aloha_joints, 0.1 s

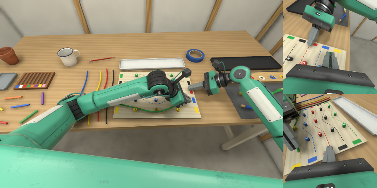R joints 31 44 -30 100 93 -72 126, 581 -201 27, 11 77 -63, 99 -13 1, 0. L joints 48 14 -66 111 -131 64 5, 483 -166 58, 19 -72 -67, -97 -24 -2, 5. Torso joints 585. Camera 127 4 548, 59 7 -80, 11 -99 0
[0.846, 0.237, -1.155, 1.929, -2.292, 1.121, 0.080, 0.05, 0.534, 0.773, -0.526, 1.749, 1.628, -1.263, 2.192, 0.00, 0.585]

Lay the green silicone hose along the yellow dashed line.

[0.858, 0.241, -1.162, 1.930, -2.285, 1.117, 0.088, 0.00, 0.538, 0.773, -0.526, 1.748, 1.627, -1.266, 2.196, 0.00, 0.584]
